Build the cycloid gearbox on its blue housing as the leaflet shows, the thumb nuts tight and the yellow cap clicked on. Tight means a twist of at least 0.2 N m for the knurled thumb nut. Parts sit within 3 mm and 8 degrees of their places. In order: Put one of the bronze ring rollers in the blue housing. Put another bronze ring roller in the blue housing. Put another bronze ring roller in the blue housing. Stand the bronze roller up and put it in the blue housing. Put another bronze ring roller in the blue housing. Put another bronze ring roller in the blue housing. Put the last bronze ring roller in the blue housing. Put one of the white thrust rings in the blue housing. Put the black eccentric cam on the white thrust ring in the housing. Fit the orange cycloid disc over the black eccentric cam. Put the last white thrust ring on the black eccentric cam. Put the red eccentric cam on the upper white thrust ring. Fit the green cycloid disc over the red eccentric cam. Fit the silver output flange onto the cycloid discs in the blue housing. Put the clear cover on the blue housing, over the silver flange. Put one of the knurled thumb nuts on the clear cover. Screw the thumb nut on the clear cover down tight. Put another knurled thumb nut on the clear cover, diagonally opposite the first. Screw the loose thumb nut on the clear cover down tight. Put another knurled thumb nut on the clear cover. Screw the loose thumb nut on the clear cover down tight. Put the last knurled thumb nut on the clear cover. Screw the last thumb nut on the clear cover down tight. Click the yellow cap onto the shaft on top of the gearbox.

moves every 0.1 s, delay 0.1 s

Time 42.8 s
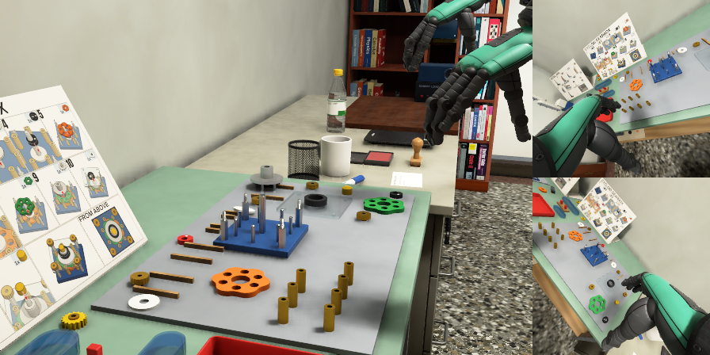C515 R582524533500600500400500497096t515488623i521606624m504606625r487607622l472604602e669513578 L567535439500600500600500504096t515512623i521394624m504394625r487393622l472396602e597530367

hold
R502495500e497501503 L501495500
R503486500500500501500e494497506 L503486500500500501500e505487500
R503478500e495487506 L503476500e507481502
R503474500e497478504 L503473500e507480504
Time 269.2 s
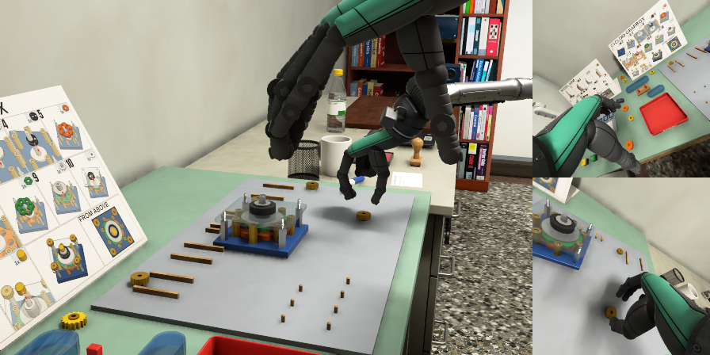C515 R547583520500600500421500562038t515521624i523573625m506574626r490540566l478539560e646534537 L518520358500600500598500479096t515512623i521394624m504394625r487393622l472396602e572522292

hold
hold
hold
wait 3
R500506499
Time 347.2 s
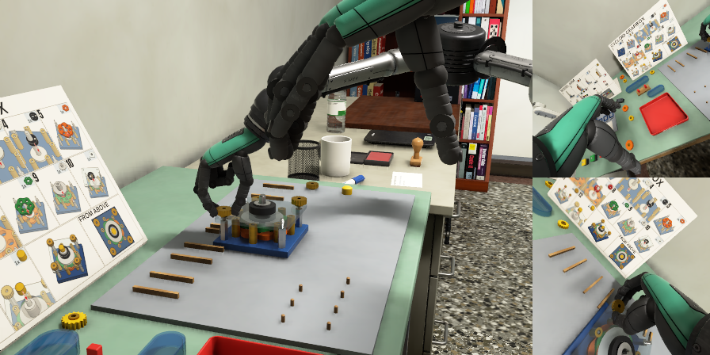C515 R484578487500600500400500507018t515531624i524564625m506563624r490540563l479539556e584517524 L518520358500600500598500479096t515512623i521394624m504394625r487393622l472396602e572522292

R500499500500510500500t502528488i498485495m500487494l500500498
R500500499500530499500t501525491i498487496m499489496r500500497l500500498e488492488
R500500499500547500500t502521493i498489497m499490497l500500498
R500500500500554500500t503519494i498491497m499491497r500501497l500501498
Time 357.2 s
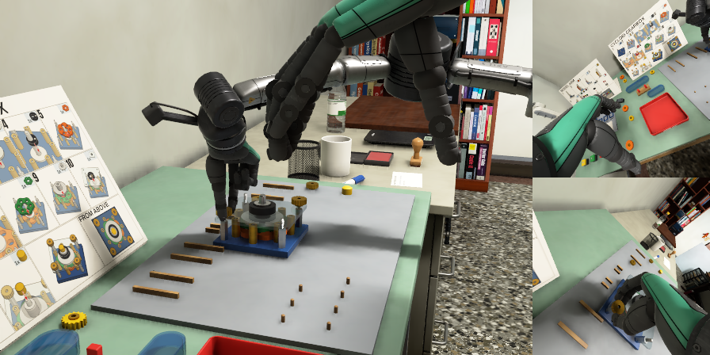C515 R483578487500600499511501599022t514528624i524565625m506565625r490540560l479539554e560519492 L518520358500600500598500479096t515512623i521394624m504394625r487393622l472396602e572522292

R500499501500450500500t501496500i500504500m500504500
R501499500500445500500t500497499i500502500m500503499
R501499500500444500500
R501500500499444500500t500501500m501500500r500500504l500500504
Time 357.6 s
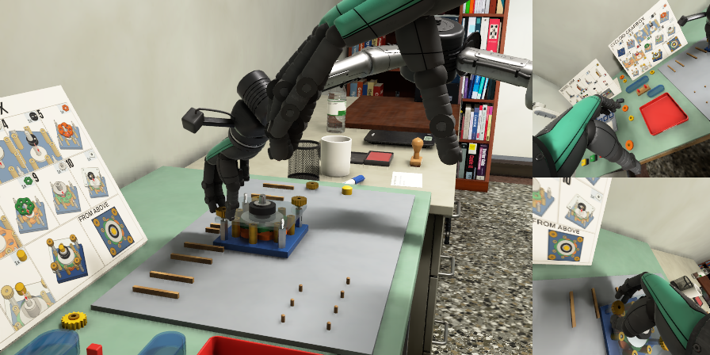C515 R484578487501600500442501582029t515524624i524569625m506568625r490540560l479539554e569515508 L518520358500600500598500479096t515512623i521394624m504394625r487393622l472396602e572522292

R501500500499445500500t500504501i500495500m500496501r500500506l500500505
R501499500499446500500
R500498501499459501500t500504500i500495500m500495500
R499499501499481502500t500501499i499499499m500499499
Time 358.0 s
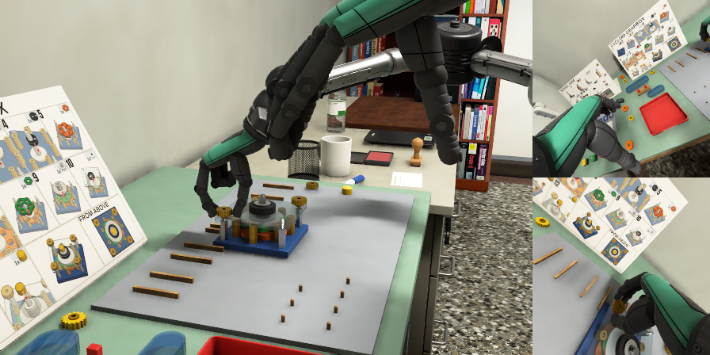C515 R484578487501600500401501517023t515527625i524565626m506566626r490540566l478539559e581517522 L518520359500600500598500479096t515512623i521394624m504394625r487393622l472396602e572522292

R500499500499507501500t501509498i499495499m500496498r500500499e498496498
R500500499500532500500t501519494i498491497m500492496r500500497l501500498
R500499499500548500500t503530488i498485495m499486494
R500499500500554500500t505535484i497482493m499483492r500500497l501501497
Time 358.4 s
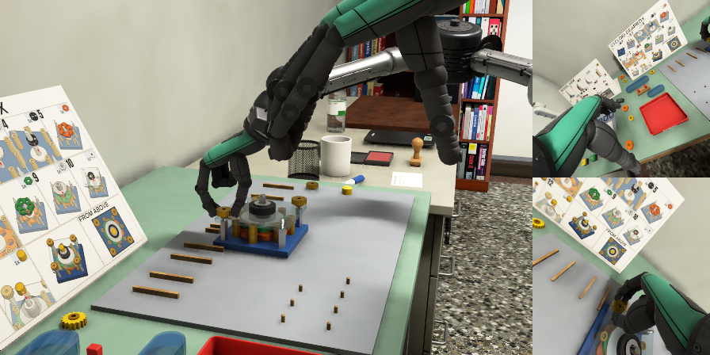C515 R484578487501600499407501537019t514530624i524564625m506564625r490540564l479539558e581516522 L518520358500600500598500479096t515512623i521394624m504394625r487393622l472396602e572522292

R499499501500556500500t505532486r500500497
R499499501501557500500t505531487i497483494m500484493r500500497l500500498
R500499501501557499500t503518494i499491497m500492497r500500499l500500499
R500499501501556499500t500502499i500499500m501500500r500500501l500500501
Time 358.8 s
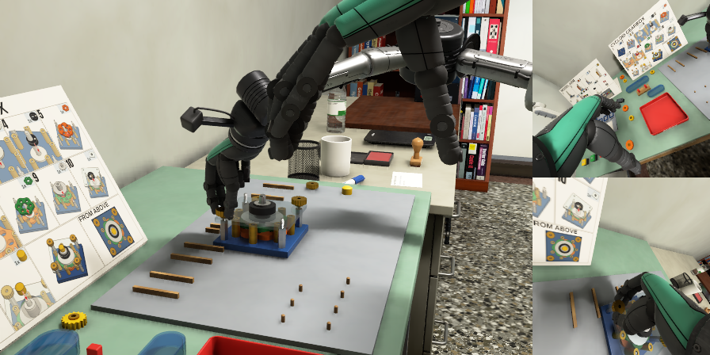C515 R484578487500600499463501593017t514531624i524563625m505562624r490540561l479540555e569516508 L518520358500600500598500479096t515512623i521394624m504394625r487393622l472396602e572522292

R500499500501545499500t500500499i500502500m500502500r500500502
R501499500501523500500t500500499i500503500m500502500
R501499501500496500500t501499500i500503500m500502500
R501499501500469500500t501499500i500503500m500502500
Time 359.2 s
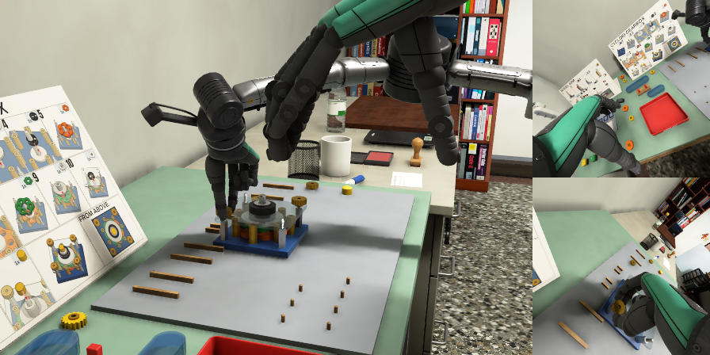C515 R483578487500600499512501599022t513528623i524565625m505565625r491540563l479540557e559520492 L518520358500600500598500479096t515512623i521394624m504394625r487393622l472396602e571522292

R501499501500451500500t501499500e524484543
R501500500500445500500
R501500500500444500500
R501500500499444500500
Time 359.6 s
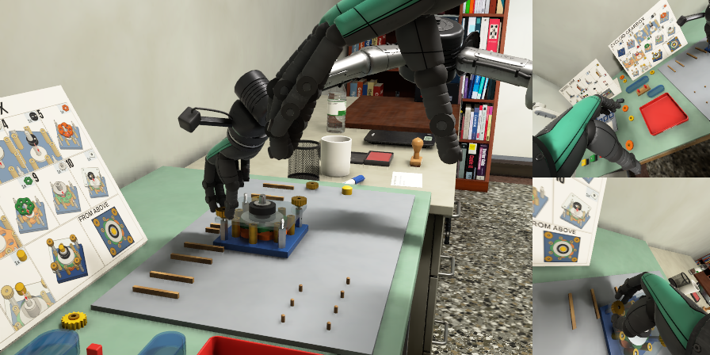C515 R484578487501600500446501584026t514527623i524568625m505567625r491540563l479540557e568515507 L518520358500600500598500479096t515512623i521394624m504394625r487393622l472396602e572522292

R501499500499444500500t501503501i499496500m501496500r500500503l500499503
R500499500500445500500t501502501
R500499501500454501500t501503501
R500499501499475502500t500503500i500499500m500499500
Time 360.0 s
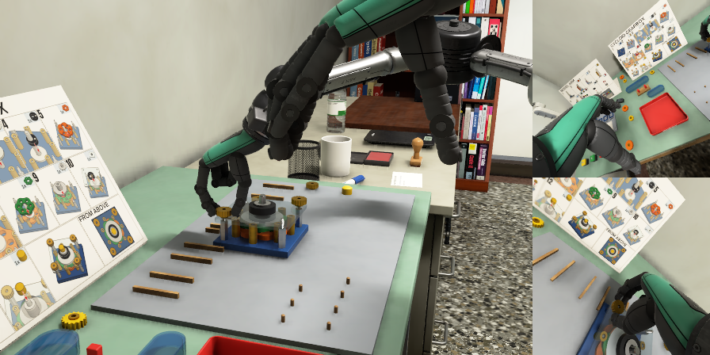C515 R484578487501600501402501520022t515528624i524565625m506564625r491540565l479539559e581517521 L518520359500600500598500479096t515512623i521394624m504394625r487393622l472396602e572522292

R500499500499492501500t501520493i499491497m500492496r499501499l500500499
Rt502529489i498487496m499488495r500500497l501500497
Rt501524491i498489496m500490495
R500499499499508500500t501526490i498488496m500489495r500500497
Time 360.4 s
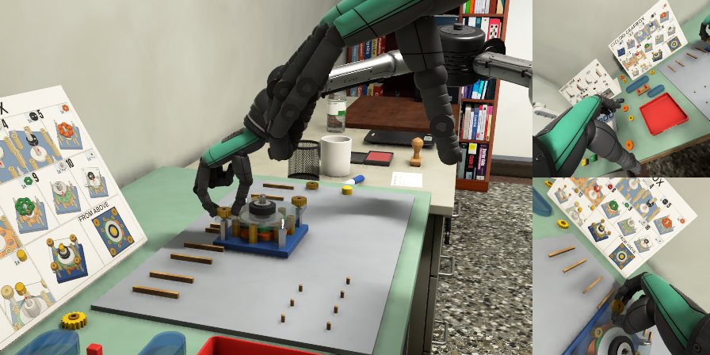C515 R484578487500600500400500507018t516530624i524564625m506563624r490540564l479539558e584518524 L518520358500600500598500479096t515512623i521394624m504394625r487393622l472396602e572522292

R500499499500528500500t502527489i498487496m500488495r500500497l501500497e489491489
R500499499500546500500t502524490i498488496m499489495
R499499500500554500500t504525490m499488495r500500497
R499499500501556500500t504524491r500500497l500500498
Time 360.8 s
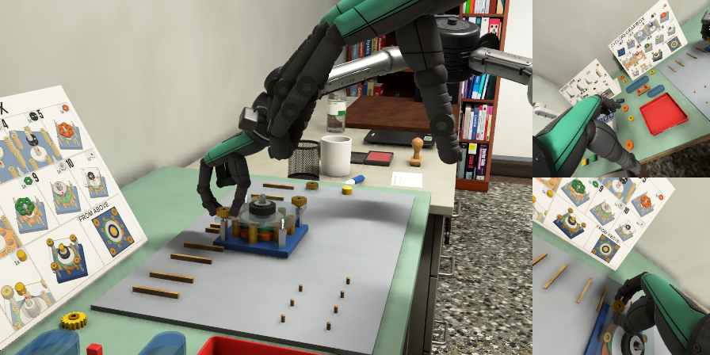C515 R484578487501600499414501551018t514531624i524564625m506563624r491540561l480539555e579516520 L518520358500600500598500479096t515512623i521394624m504394625r487393622l472396602e572522292

R499499501501557500500m500489496l500500498
R500499501501557500500t503516495i499493498m500493497l500500499
R500499501501557499500t501504499i500499500m500499500r500500501l500500501
R500499500500549499500t500499500i500501500m500501500
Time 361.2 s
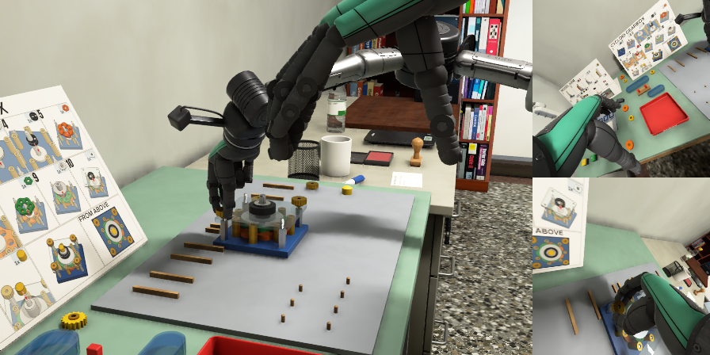C515 R484578487500600499478501598018t514530624i524563625m506563624r491540558l479539553e566516504 L518520358500600500598500479096t515512623i521394624m504394625r487393622l472396602e572522292

R501499500500528499500i500502500m500502500
R501500500501502500500t501499500i500502500m500502500
R500500501501473500500t501498500i500503500m500502500
R500499501500454500500m500502500e522484541
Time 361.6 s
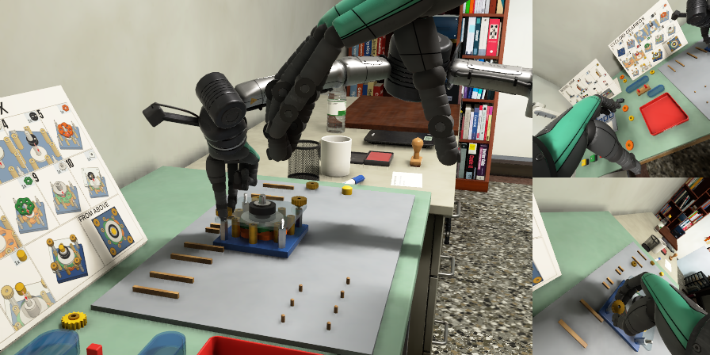C515 R483578487500600500504500600023t513528624i524566625m505565625r491540560l479539554e560519493 L518520358500600500598500479096t515512623i521394624m504394625r487393622l472396602e572522292

R501499501500446500500i500501500
R502500500500444500500i500499500
R501500500499444500500
R501500500499444500500t501503500i500498500m501497500r499501507l500500506
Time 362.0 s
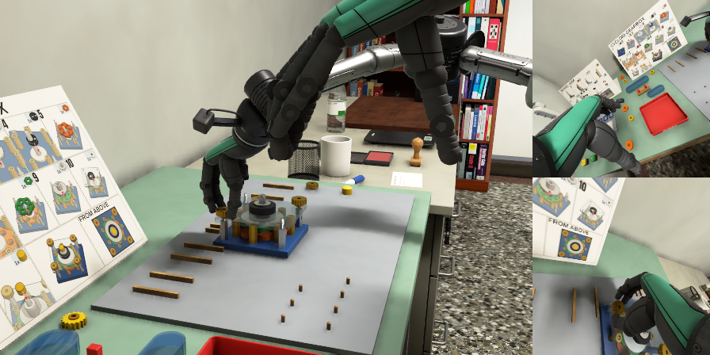C515 R484578487501600500433501574026t514526624i524567625m505567625r491540560l479539554e571514510 L518520358500600500598500479096t515512623i521394624m504394625r487393622l472396602e572522292

R501499501500445500500t501504500i500497500
R500499501500452501500i500497500m501496500
R500499500499472501500t501500500i500501500m500501500
R500499500499496501500t501517495i499493498m499493497r500500498l500500498
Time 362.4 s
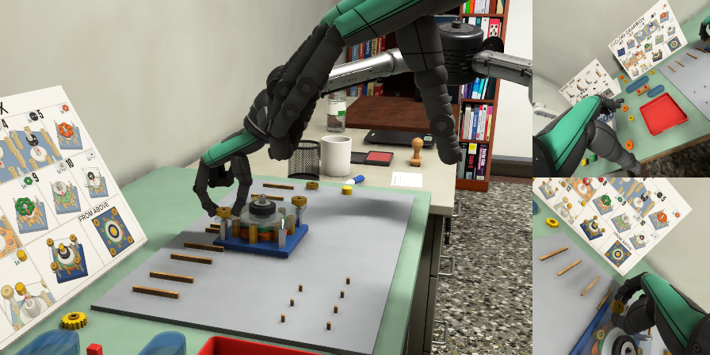C515 R484578487500600500401500511022t515528624i524565625m506565625r490540566l479539560e582517523 L518520359500600500598500479096t515512623i521394624m504394625r487393622l472396602e572522292

R500500500499522500500t503532487i498486495m499486494r500500497l501500497e492493492
R500500500500542500500t503534485i498484494m499484493
R499499500500553500500t503529488i498486495m500487494r500500497l501501497
R499499500500556500500t504531487i497485495m500485494r500500497
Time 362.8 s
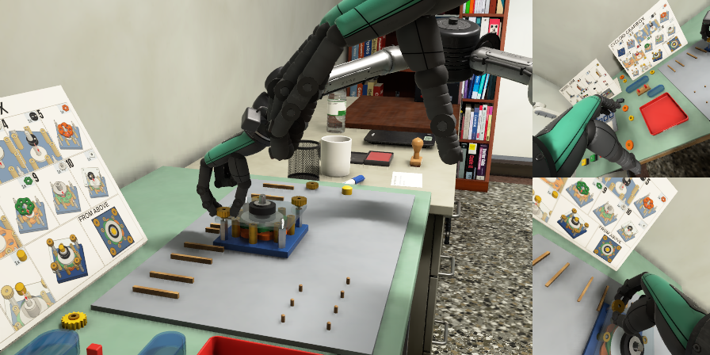C515 R484578487501600499412501547017t514531623i524563624m505564624r490540563l479539557e580516520 L518520358500600500598500479096t515512623i521394624m504394625r487393622l472396602e572522292

R499499501501556500500t505532485m500485493l501500498
R499499501501556500500t504526490i498489496m500488495l500500499
R500499501501557500500t501510498i500496499m500496499r500500501l500500501
R500499501501553499500t501500500i500501500m500501500
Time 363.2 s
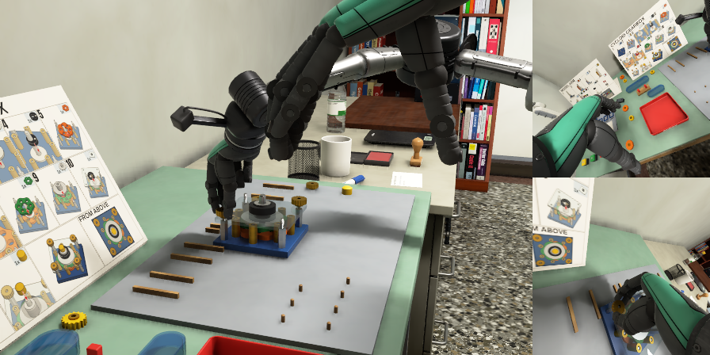C515 R484578487500600499474501597017t513531624i524563624m506563624r490540561l479540555e567516505 L518520358500600500598500479096t515512623i521394624m504394625r487393622l472396602e572522292

R500499501500532499500t501499500i500502500m499502500
R501499500500507500500t501499499i500503500
R501499501500478500500t501499500i500503500m500502500
R500500501500457500500m500502500
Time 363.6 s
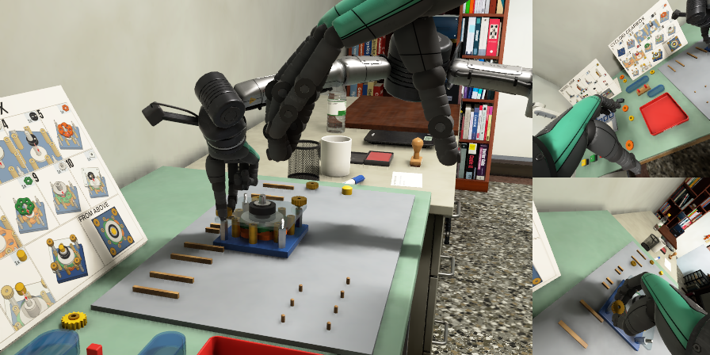C515 R483578487500600499507501600023t513528624i525565624m505565624r490540562l479540556e560519493 L518520358500600500598500479096t515512623i521394624m504394625r487393622l472396602e572522292

R501500501500447500500t500499500i500501500e527485545
R501500500500444500500i500499500m500500499
R501499500500444500500t500501499m500499500
R501500500500444500500t501500500i499500501m501499501r500500504l500499503
